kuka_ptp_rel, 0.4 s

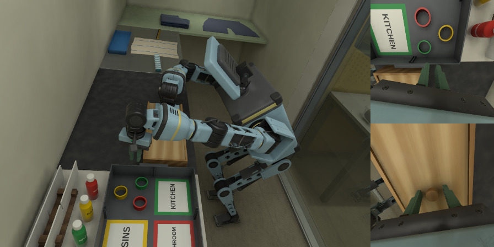R joints 146 -3 -90 66 107 -98 -13, 543 66 76, 0 -2 -100, 99 -13 0, 52. L joints 149 15 -102 20 -78 107 -106, 699 319 138, 0 0 -100, 93 -36 0, 15. Torso joints 220. Base. Camera 741 1001 874, -24 -75 -62, -97 19 14

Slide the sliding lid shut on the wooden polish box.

R: PTP_REL {A1 3.07, A2 -1.12, A3 1.26, A4 -3.79, A5 2.02, A6 -3.00, A7 -1.81}
L: PTP_REL {A1 -0.07, A2 0.29, A3 0.03, A4 0.61, A5 0.04, A6 -0.14, A7 0.32}
SET_torso({t1 1.0})
